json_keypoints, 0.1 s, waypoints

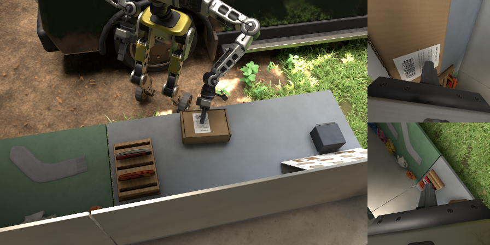R 493 37 1114, 67 1 -75, -75 -1 -67, 0. L 503 451 872, 63 12 -76, 75 14 64, 0. Base. Camera 1249 600 2146, -48 -15 -87, -39 92 5
{"right": {"points": [412.8, 36.5, 1203.4, 500.2, 37.2, 1120.6, 485.3, 37.0, 1107.2]}, "left": {"points": [427.4, 436.0, 964.2, 510.8, 452.2, 878.8, 495.8, 449.3, 865.9]}, "base": [0.0, 0.0, 0.000]}

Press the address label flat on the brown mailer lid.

{"right": {"points": [411.6, 35.2, 1202.7, 499.3, 36.8, 1120.2, 484.1, 36.6, 1106.6]}, "left": {"points": [411.3, 426.4, 946.2, 494.4, 443.6, 860.8, 479.4, 440.9, 847.9]}, "base": [-0.2, 0.0, 0.001]}
